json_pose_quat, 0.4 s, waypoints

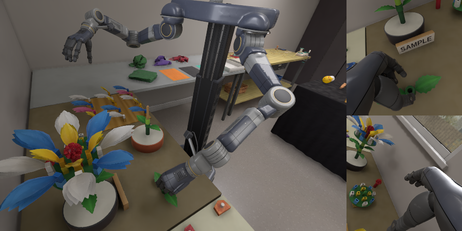R 519 -382 365, 31 15 -94, 85 40 34, 96, tips 15 -12 123, 21 106 124, 4 106 125, -13 107 122, -28 104 102. L 603 180 60, -15 -35 -93, -93 38 0, 23, tips 15 -21 125, 16 -73 126, 6 -43 74, -10 -41 66, -21 -39 60. Base. Camera 925 376 625, -70 -43 -57, -57 82 9
{"right": {"position": [0.519, -0.382, 0.365], "rotation": [0.092, 0.528, 0.832, 0.146], "gripper": 0.096, "thumb": [0.015, -0.012, 0.123], "index": [0.021, 0.106, 0.124], "middle": [0.004, 0.106, 0.125], "ring": [-0.013, 0.107, 0.122], "little": [-0.028, 0.104, 0.102]}, "left": {"position": [0.603, 0.180, 0.060], "rotation": [0.161, 0.547, -0.814, 0.106], "gripper": 0.023, "thumb": [0.015, -0.021, 0.125], "index": [0.016, -0.073, 0.126], "middle": [0.006, -0.043, 0.074], "ring": [-0.010, -0.041, 0.066], "little": [-0.021, -0.039, 0.060]}, "base": [0.000, 0.000, 0.000]}

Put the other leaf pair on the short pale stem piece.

{"right": {"rotation": [0.094, 0.527, 0.832, 0.146]}, "left": {"position": [0.603, 0.180, 0.048], "rotation": [0.159, 0.548, -0.814, 0.105], "thumb": [0.015, -0.020, 0.125]}}
